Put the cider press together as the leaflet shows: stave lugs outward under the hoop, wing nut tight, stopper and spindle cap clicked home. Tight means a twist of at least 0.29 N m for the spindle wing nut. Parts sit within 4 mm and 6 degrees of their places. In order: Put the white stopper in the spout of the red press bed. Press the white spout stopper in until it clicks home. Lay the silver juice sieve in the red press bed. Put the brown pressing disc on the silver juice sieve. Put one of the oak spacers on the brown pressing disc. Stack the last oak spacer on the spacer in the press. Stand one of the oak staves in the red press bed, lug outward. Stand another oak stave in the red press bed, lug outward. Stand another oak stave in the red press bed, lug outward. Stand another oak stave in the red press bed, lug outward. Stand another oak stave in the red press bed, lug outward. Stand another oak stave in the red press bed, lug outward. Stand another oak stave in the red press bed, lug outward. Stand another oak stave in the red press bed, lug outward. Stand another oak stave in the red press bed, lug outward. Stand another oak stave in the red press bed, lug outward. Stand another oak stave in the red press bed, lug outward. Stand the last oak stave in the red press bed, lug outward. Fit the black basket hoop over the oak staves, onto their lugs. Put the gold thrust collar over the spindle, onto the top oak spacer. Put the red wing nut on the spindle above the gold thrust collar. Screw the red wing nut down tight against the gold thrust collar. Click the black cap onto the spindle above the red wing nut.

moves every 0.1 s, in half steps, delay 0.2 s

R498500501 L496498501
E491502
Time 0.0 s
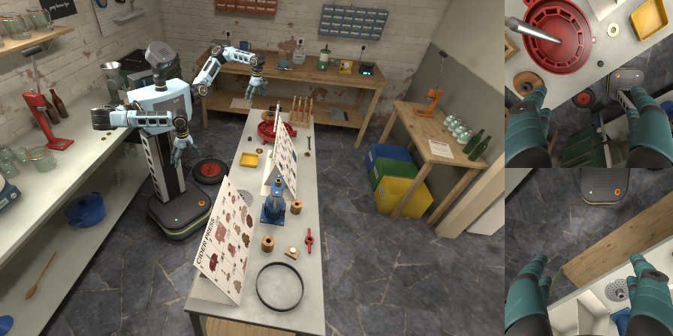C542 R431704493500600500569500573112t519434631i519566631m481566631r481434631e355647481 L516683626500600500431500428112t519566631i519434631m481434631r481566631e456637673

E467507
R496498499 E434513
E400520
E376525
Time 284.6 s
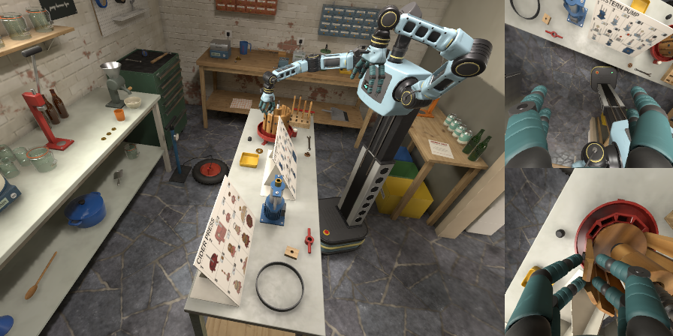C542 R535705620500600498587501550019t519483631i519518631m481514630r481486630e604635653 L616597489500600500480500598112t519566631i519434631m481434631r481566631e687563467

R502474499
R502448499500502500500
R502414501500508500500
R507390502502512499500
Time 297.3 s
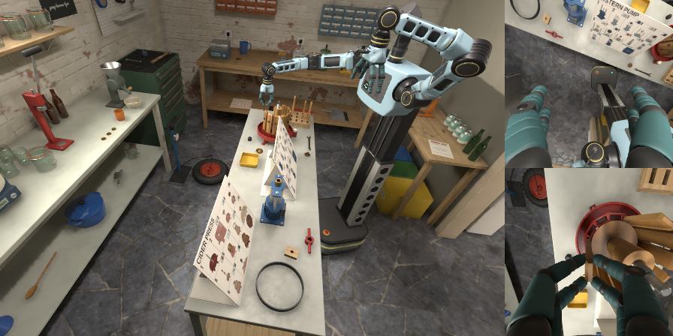C542 R534696631502600500599498489008t519489630i519513631m481510630r481490630e605634656 L616597489500600500480500598112t519566631i519434631m481434631r481566631e687563468

R504510499
R504510499
R504512501
R502512501
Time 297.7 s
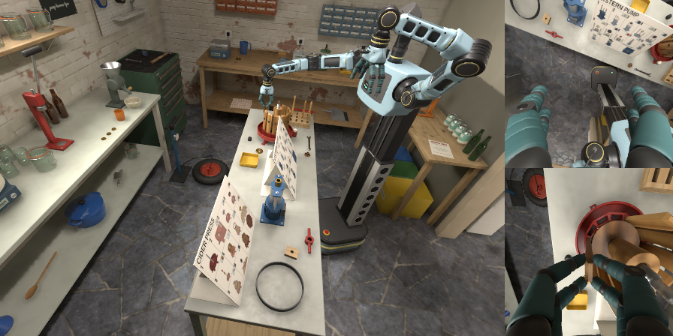C542 R534698631501600500600499490008t519489630i519513631m481510630r481490630e605635656 L616597489500600500480500598112t519566631i519434631m481434631r481566631e687563468

R502512499
R502512499
R504512499
R504512501t500505498i500491496r500504498
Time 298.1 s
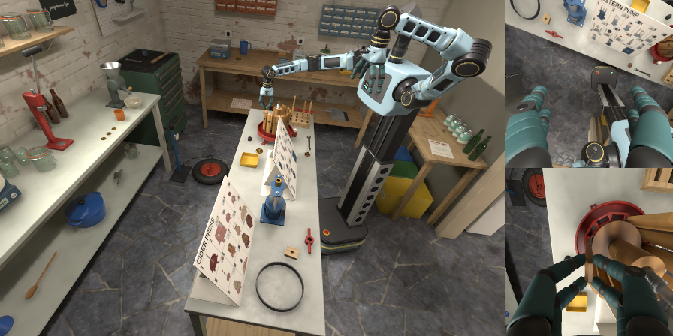C542 R534701631501600500600499490008t519489630i519513631m481510630r481490630e605636655 L616597489500600500480500598112t519566631i519434631m481434631r481566631e687563468

R502510501
R502512501
R502512499
R504510499
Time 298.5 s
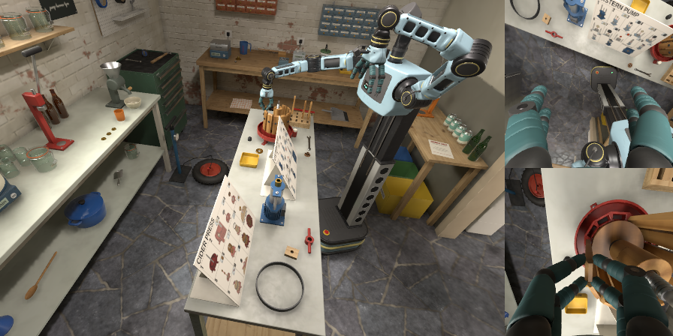C542 R534703631501600500600499490008t519489630i519513631m481510630r481490630e605637655 L616597489500600500480500598112t519566631i519434631m481434631r481566631e687563468

hold
hold
hold
Rt500502499i500495498m500498499r500502499
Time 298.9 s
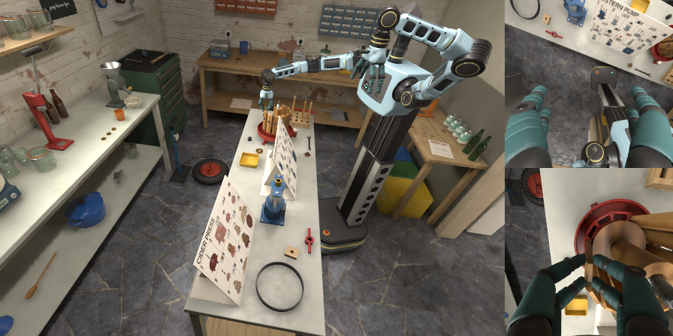C542 R534705631501600500600499490008t519489630i519513630m481510630r481490630e605638654 L616597489500600500480500598112t519566631i519434631m481434631r481566631e687563468

Rt500499500i500499500m500501500r500501500
Rt500498500i500502500m500502500r500498500
Rt500496500i500504500m500504500r500496500
Ri500504500m500504500r500495500
Rt500497500r500497500
Rt500498500m500503500r500497500
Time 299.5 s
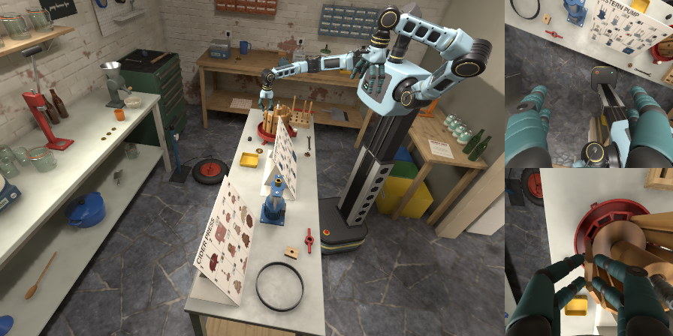C542 R534705631501600500600499490015t519485630i519516631m481513630r481486630e605638654 L616597489500600500480500598112t519566631i519434631m481434631r481566631e687563468

Rt500498500i500501500m500503501r500497501
R502486499i500501500m500503501
R502464499r500498501
R502436499500502500500t500499501m500502501
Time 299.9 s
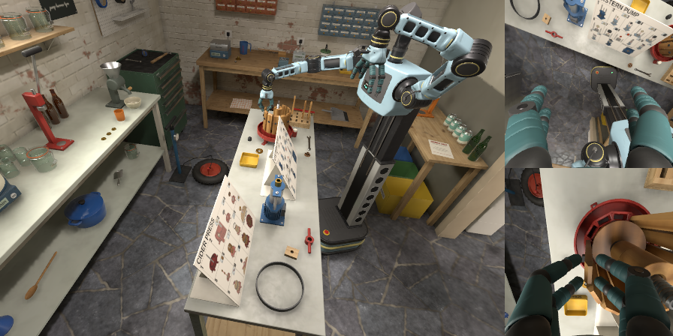C542 R534705631501600500600499490019t519483630i519518631m481516630r481483630e605638654 L616597489500600500480500598112t519566631i519434631m481434631r481566631e687563468

R504410501
R514402511
R527410529500502500500
R552430556500504500500
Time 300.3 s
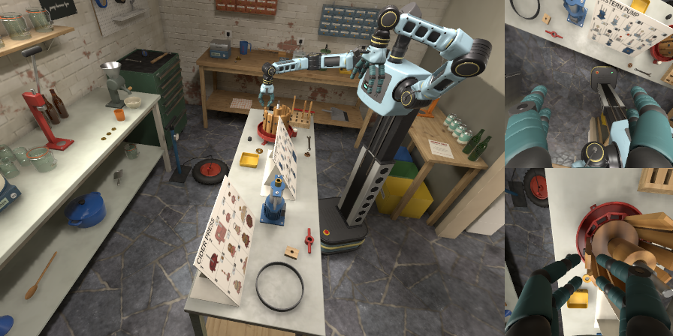C542 R534693631501600500599499489021t519481631i519518631m481518631r481482631e606634657 L616597489500600500480500598112t519566631i519434631m481434631r481566631e687563468

R575450586
R594470608499504498500
R604482620499504498500
R606492621499504498500
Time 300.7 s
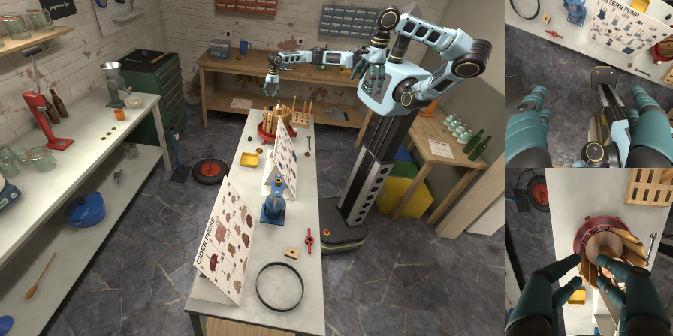C542 R543682641500600500599500488021t519481631i519518631m481518631r481482631e612629668 L616597489500600500480500598112t519566631i519434631m481434631r481566631e687563468

R608496620499504498500
R608498620499504496500
R608498620499504496500
R606504619499504498500
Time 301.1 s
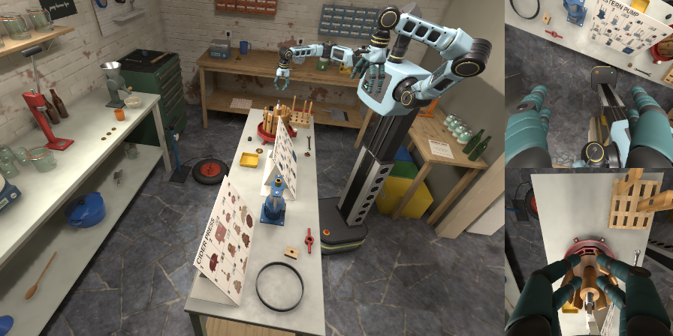C542 R561680663499600500599501485021t519481631i519518631m481518631r481482631e632624685 L616597489500600500480500598112t519566631i519434631m481434631r481566631e687563468

R606510619499504498500
R603526616500504500500e591454513
R596548607502506499500
R580578587
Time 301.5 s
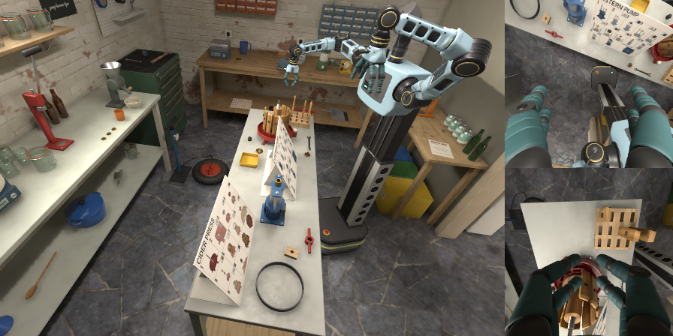C542 R582682687500600500598500483021t519481631i519518631m481518631r481482631e656611693 L616597489500600500480500598112t519566631i519434631m481434631r481566631e687563468

R557602560502504499500
R533606536500504500500
R515590514
R507560502
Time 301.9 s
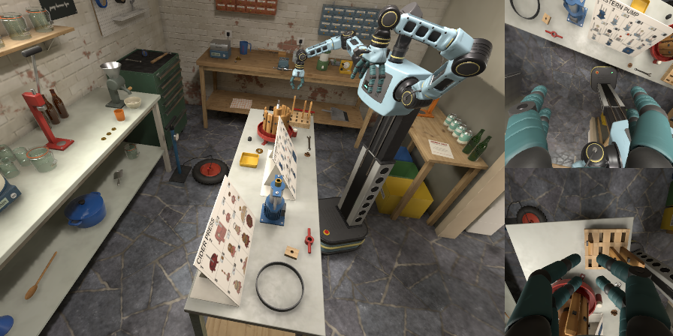C542 R592696699500600500598500480021t519481631i519518631m481518631r481482631e662609693 L617597489500600500480500598112t519566631i519434631m481434631r481566631e687563468

R503528497
hold
hold
hold
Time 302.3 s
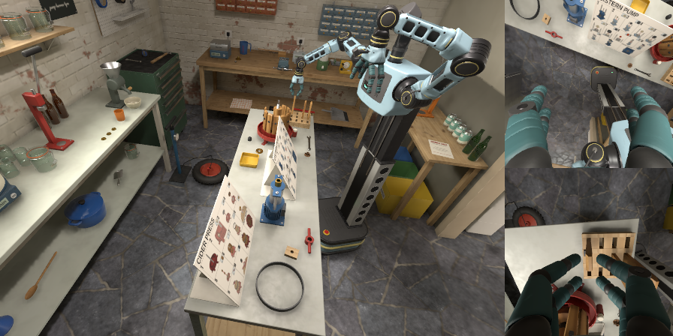C542 R593707701500600500598500479021t519481631i519518631m481518631r481482631e658611693 L616597489500600500480500598112t519566631i519434631m481434631r481566631e687563468

hold
hold
hold
hold
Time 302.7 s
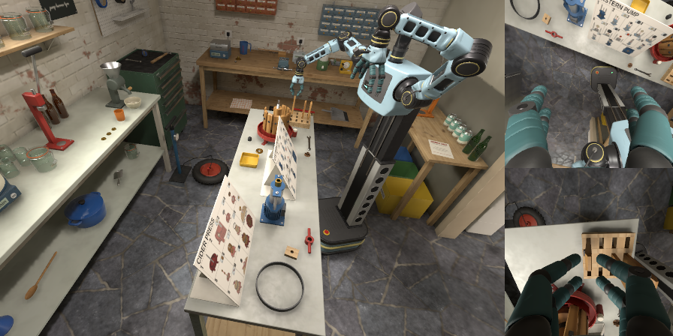C542 R593706700500600500598500479021t519481631i519518631m481518631r481482631e658611693 L616597489500600500480500598112t519566631i519434631m481434631r481566631e687563468

R504498499
hold
hold
R503514497
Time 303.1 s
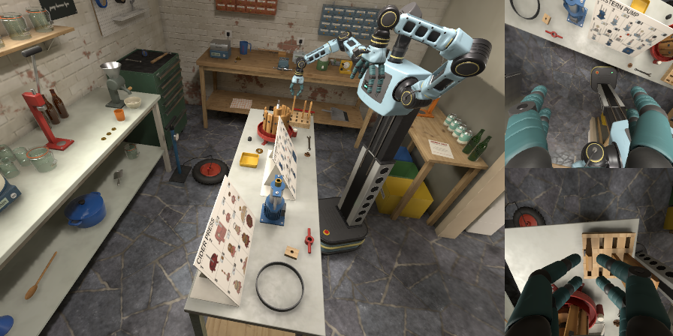C542 R593706700500600500598500479021t519481631i519518631m481518631r481482631e658611693 L616597489500600500480500598112t519566631i519434631m481434631r481566631e687563468

R503530497
R503542497
R503540497
R503526497
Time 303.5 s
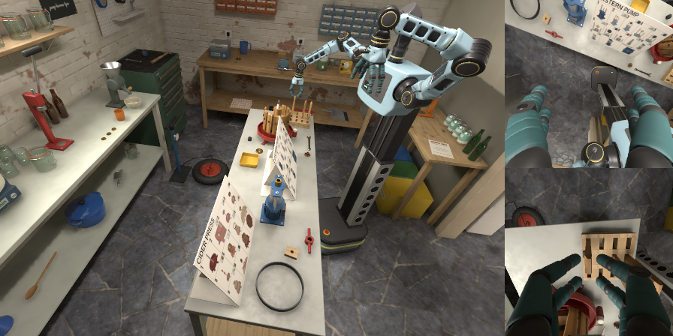C542 R593710700500600500598500479021t519481631i519518631m481518631r481482631e657612693 L616597489500600500480500598112t519566631i519434631m481434631r481566631e687563468

R503512497
hold
R503498497
hold
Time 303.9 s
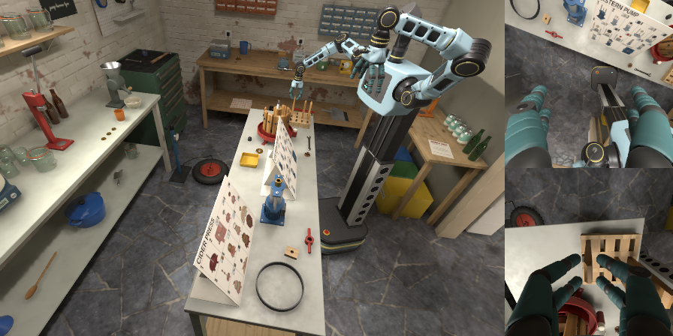C542 R593715700500600500598500479021t519481631i519518631m481518631r481482631e655614693 L616597489500600500480500598112t519566631i519434631m481434631r481566631e687563468

Rt500506500i500496500m500495500r500505500
hold
Rt500506500i500496500m500494500r500505500
Rt500506500i500496500m500494500r500505500
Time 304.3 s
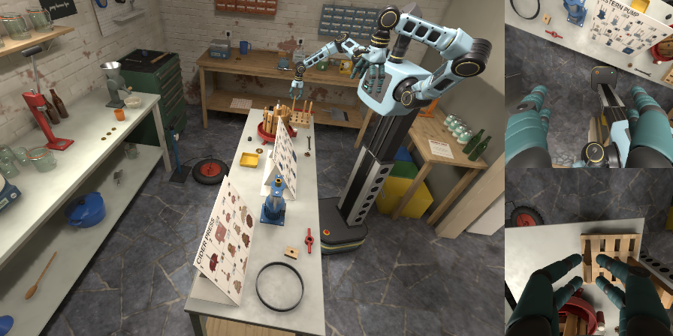C542 R593715700500600500598500479016t519484632i519517631m481516631r481484631e655614693 L616597489500600500480500598112t519566631i519434631m481434631r481566631e687563468

Rt500506500i500496500m500494500r500505500
Rt500502499i500499500m500498499r500501500
Rt500504498i500494498m500493497r500506498
Rt500507496i500488495m500488494r500510495
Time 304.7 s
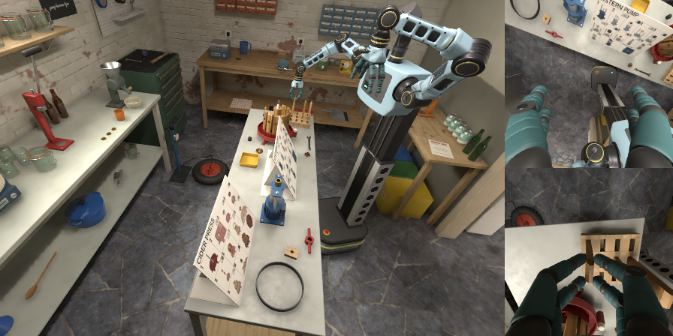C542 R593714700500600500598500479009t519489632i519514632m481512632r481488632e655614693 L616597489500600500480500598112t519566631i519434631m481434631r481566631e687563468

R502496499t500509496i500486494m500486494r500513494
R502478499
R501456498t499507497i500489496m500489496r500510496
R492436488502502499500t499505498i500491497m500491497r500508497
R478424475502506499500t500506497i500490496m500491496r500509496
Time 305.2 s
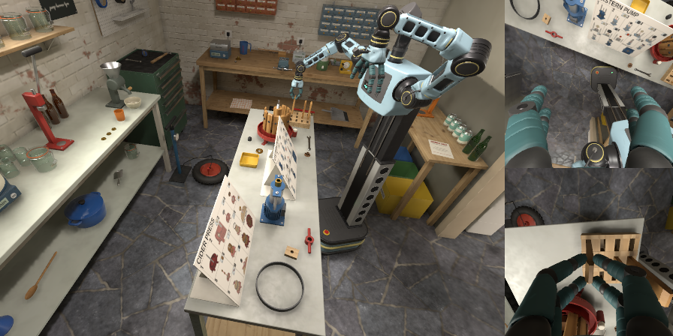C542 R593712700500600500598500479007t519490631i519513631m481511631r481489631e656613693 L616597489500600500480500598112t519566631i519434631m481434631r481566631e687563468

R454420451500512500500t500507497i500489495m500489495r500510495
R432418430500516500500t500508497i500488495m500488495r500511495
R413418417500520500500i500487495m500488495r500512495
R408416412499522498500
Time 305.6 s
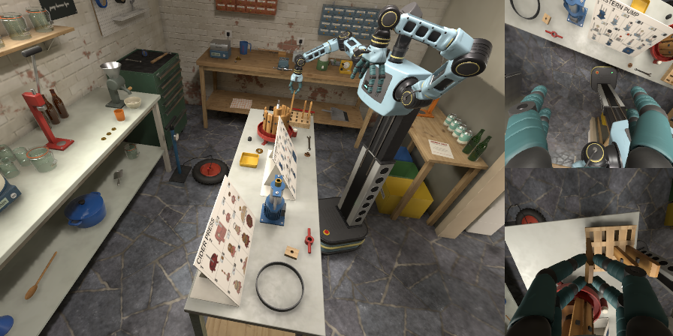C542 R586698693500600501596500473007t519490631i519513631m481511631r481489631e656612693 L617597489500600500480500598112t519566631i519434631m481434631r481566631e687563468

R407416409498524499500
R408414408498524501500
R408414408500524500500
R408414408500522500500e395528456
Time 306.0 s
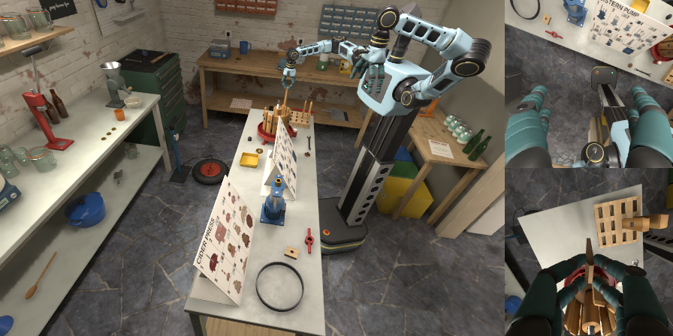C542 R571685680501600500592499462007t519490631i519513631m481511631r481489631e648617692 L616597489500600500480500598112t519566631i519434631m481434631r481566631e687563468

R406414407500522500500
R406414407501522502500
R411416409501522502500
R419422415501522502500
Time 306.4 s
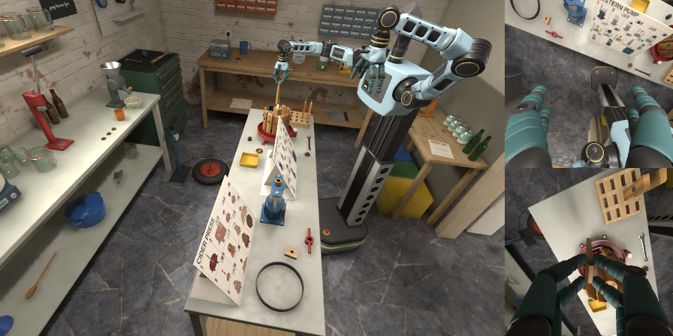C542 R554670664501600500586499449007t519490631i519513631m481511631r481489631e630622685 L616597489500600500480500598112t519566631i519434631m481434631r481566631e687563468

R436438431501516502500
R454454451501512502500
R478474473
R493488490
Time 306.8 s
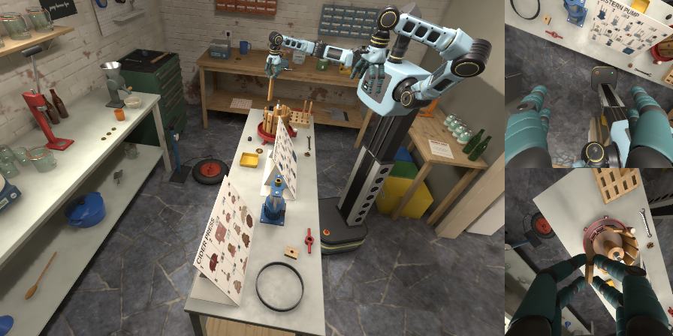C542 R540657650501600500580499439007t519490631i519513631m481511631r481489631e613621671 L616597489500600500480500598112t519566631i519434631m481434631r481566631e687563468

Rt500505498i500491496m500492497r500508497
hold
hold
hold
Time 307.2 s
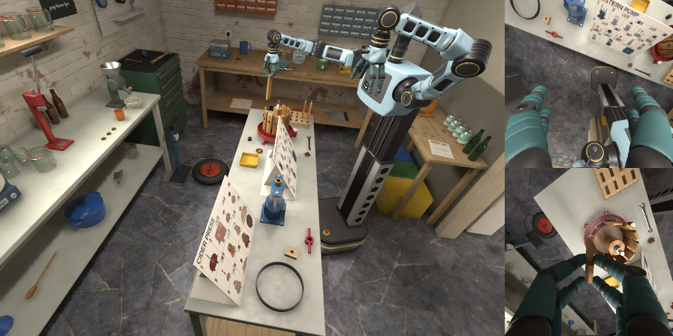C542 R538655648501600500578499438007t519490631i519513631m481511631r481489631e610620667 L616597489500600500480500598112t519566631i519434631m481434631r481566631e687563468

hold
hold
R504498499
hold
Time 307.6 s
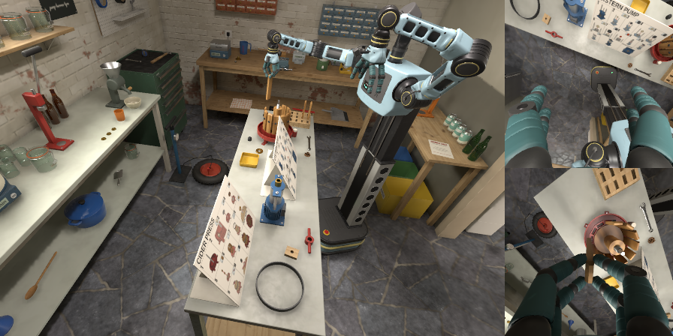C542 R538655648500600500578500438007t519490631i519513631m481511631r481488631e610620667 L616597489500600500480500598112t519566631i519434631m481434631r481566631e687563468

hold
R497512490498496501500
R493530483498492501500
R494562481498492501500
R497592484
R503610489t499506498i500489496m500491496r500510496
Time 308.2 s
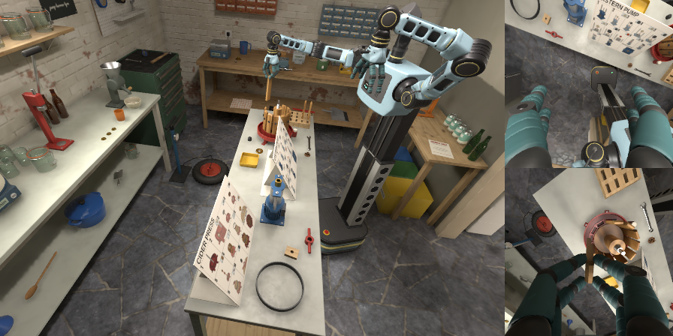C542 R537657647500600499580499439007t519490631i519513631m481511631r481488631e609620666 L616597489500600500480500598112t519566631i519434631m481434631r481566631e687563468

R505614490t499507497i500488495m500489495r500511495
R507608490i500487494m500488494r500513494
R509600487t500508497m500488495
R507582488
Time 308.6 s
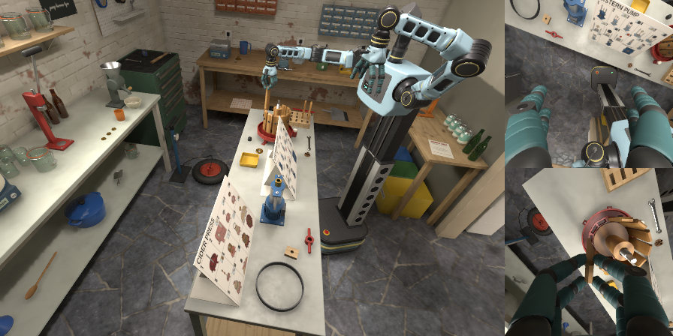C542 R536675644501600499581499441007t519490631i519513631m481511631r481489631e610627666 L616597489500600500480500598112t519566631i519434631m481434631r481566631e687563468

R507564490
R507538494
hold
Rt500506497i500489496m500490496r500510496
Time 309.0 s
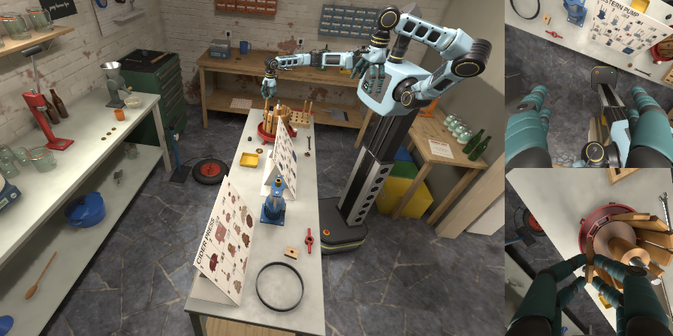C542 R537691642501600499581499441007t519490631i519513630m481511631r481489631e611632665 L616597489500600500480500598112t519566631i519434631m481434631r481566631e687563468

Rt500505498i500491497m500492497r500508497
hold
hold
R502498499i500490496
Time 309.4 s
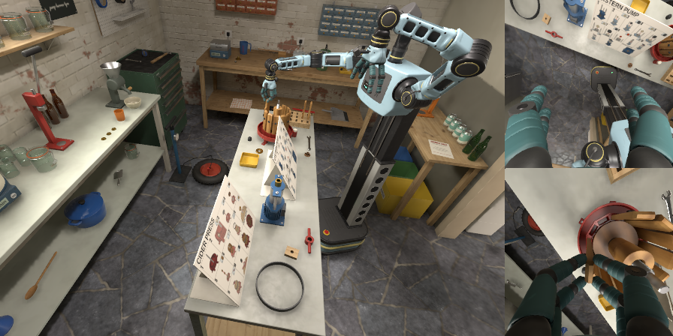C542 R538694642500600499581499441008t519490631i519513631m481511631r481489631e611633665 L616597489500600500480500598112t519566631i519434631m481434631r481566631e687563468

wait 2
R504500499
R505502496501500502500
R505506494
R504508493502498501500
R504510493
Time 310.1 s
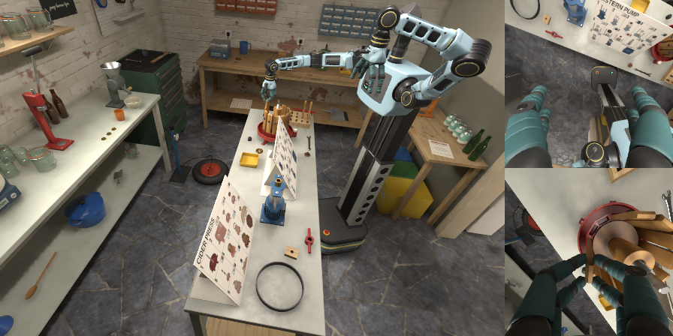C542 R538694642500600499581500441008t519490631i519513631m481511631r481488631e611633666 L616597489500600500480500598112t519566631i519434631m481434631r481566631e687563468

R505510494
R504512499
R504512499
R502512501
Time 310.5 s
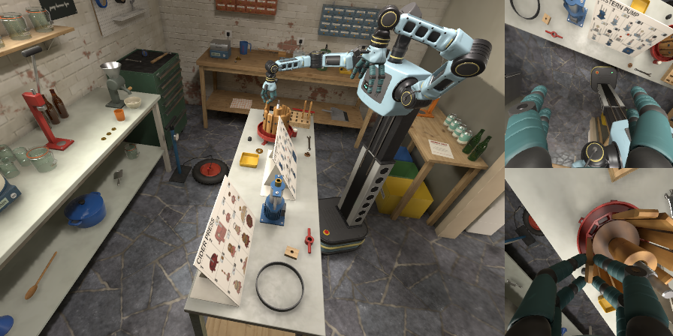C542 R538696641499600500581500442008t519490631i519513631m481511631r481488631e611634665 L616597489500600500480500598112t519566631i519434631m481434631r481566631e687563468

R502512499
R502510499
R504510499
R504510499501500502500
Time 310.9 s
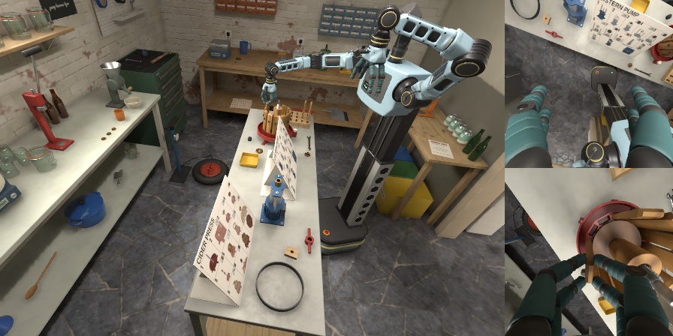C542 R538699641500600500581500442008t519490631i519513631m481511631r481488631e611635665 L616597489500600500480500598112t519566631i519434631m481434631r481566631e687563468

R504512499
R502512501
R502512501
R502512499
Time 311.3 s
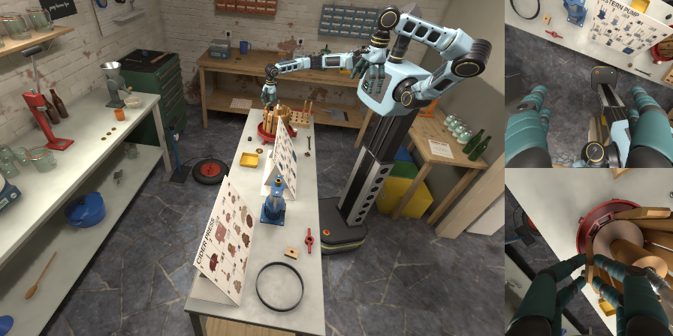C542 R538701641499600500581501442008t519490631i519513631m481511631r481488631e611636665 L616597489500600500480500598112t519566631i519434631m481434631r481566631e687563468

R504512499
R504512499
R504512499
R502508499
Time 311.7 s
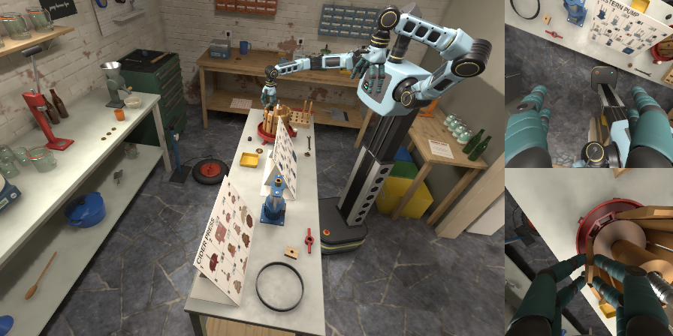C542 R538703641499600500581501442008t519490631i519513631m481511631r481488631e611637664 L616597489500600500480500598112t519566631i519434631m481434631r481566631e687563468

R502504499
hold
hold
Rt500502499i500495498m500496498r500505498
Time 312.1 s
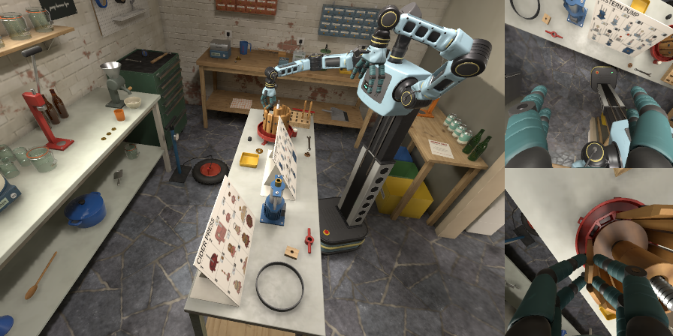C542 R538705641499600500581501442007t519490631i519513631m481511631r481488631e611637664 L616597489500600500480500598112t519566631i519434631m481434631r481566631e687563468

Rt500499500i500499500m500501500r500501500
Rt500498500i500502500m500502500r500498500
Rt500496500i500504500m500504500r500496500
Rt500493500i500507500m500506500r500493500
hold
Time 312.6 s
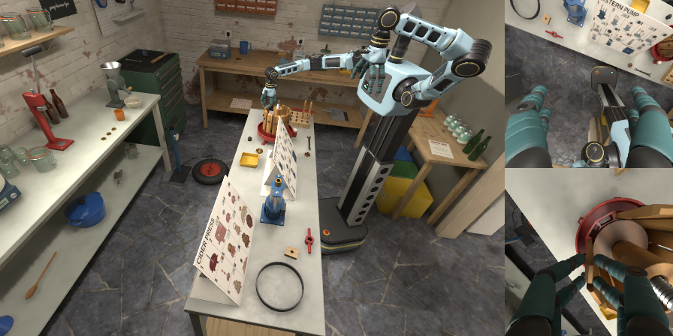C542 R538705641499600500581501442012t519487631i519515631m481513631r481486631e611637664 L616597489500600500480500598112t519566631i519434631m481434631r481566631e687563468

Ri500501500r500497500
hold
R504484499
R504462499
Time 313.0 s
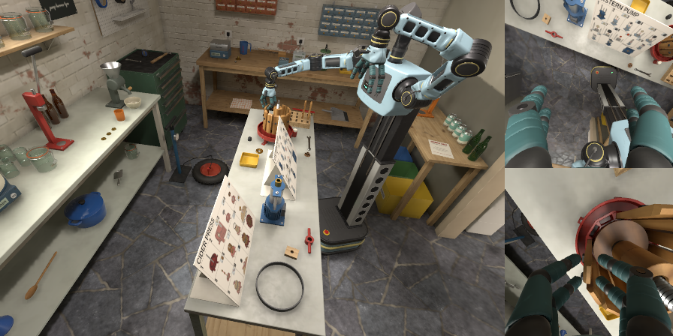C542 R538705641499600500581501442022t519481631i519519631m481518631r481481631e611637664 L616597489500600500480500598112t519566631i519434631m481434631r481566631e687563468

R502432501500496500500
R504408501500490500500
R520402511499486498500
R549414523499482498500
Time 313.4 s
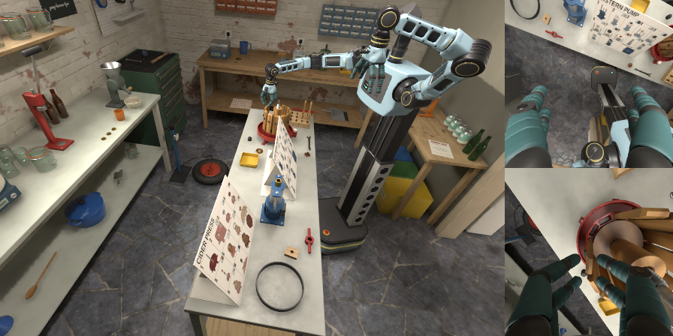C542 R538696641499600500583501444021t519481631i519518631m481518631r481481631e611634666 L616597489500600500480500598112t519566631i519434631m481434631r481566631e687563468

R584436544499478498500
R619458563499474498500
R641476575499472498500
R650488579499474498500
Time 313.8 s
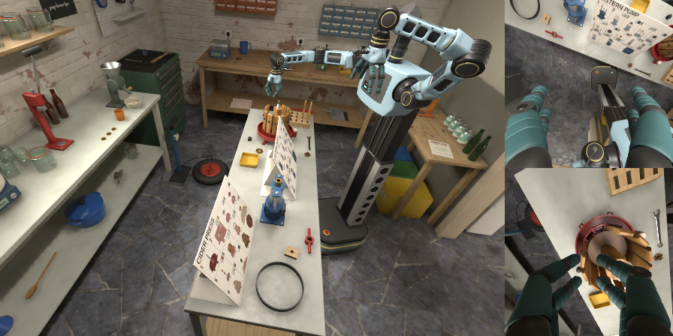C542 R547684646498600500588501453021t519481631i519518631m481518631r481481631e617630673 L616597489500600500480500598112t519566631i519434631m481434631r481566631e687563468

R652496578499474496500
R652500578499474496500
R650512577501472496500
R647528576501472496500e635426513
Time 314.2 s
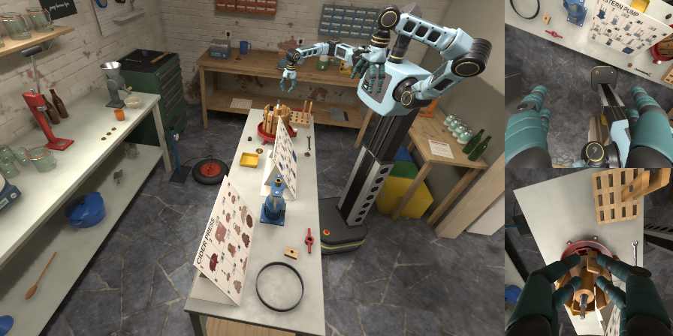C542 R573682660498600500595502468021t519481631i519518631m481518631r481481631e640621689 L617596490500600500480500598112t519566631i519434631m481434631r481566631e687563468

R632552566499472496500e608444500
R604580551499472496500e565468495
R568592534499476496500e522486498
R537586518499482498500e492504500
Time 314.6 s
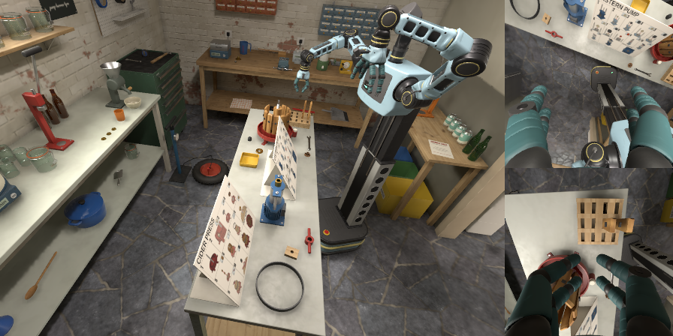C542 R599690673499600500599501487021t519481631i519518631m481518631r481481631e667606693 L617597489500600500480500598112t519566631i519434631m481434631r481566631e687563468

R514562506500488500500
R504532501
R504510499
hold
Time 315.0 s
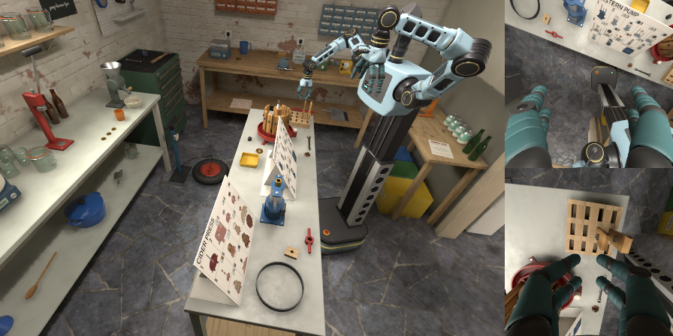C542 R603702676500600499600500495021t519481631i519518631m481518631r481481631e666606693 L616597489500600500480500598112t519566631i519434631m481434631r481566631e687563468

hold
hold
hold
hold
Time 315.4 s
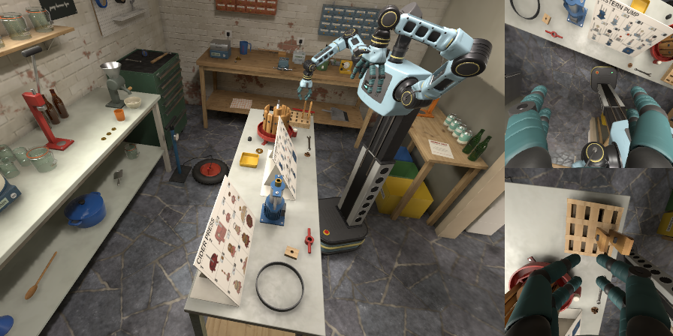C542 R603703676500600500600500496021t519481631i519518631m481518631r481481631e666606693 L617597489500600500480500598112t519566631i519434631m481434631r481566631e687563468

R498498499
hold
hold
hold
